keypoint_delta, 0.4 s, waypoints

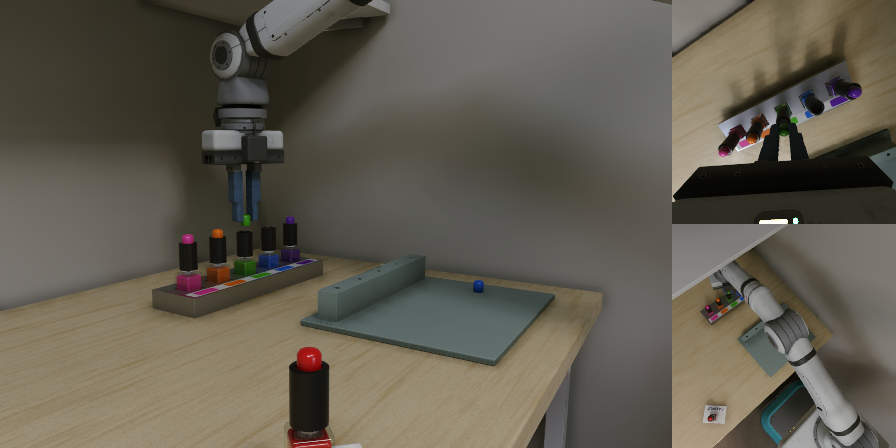R -134 108 849, 1 100 0, 81 -1 58, 13. Camera 225, 0 14 99, 100 -1 0

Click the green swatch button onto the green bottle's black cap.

R499508501509499508488500493
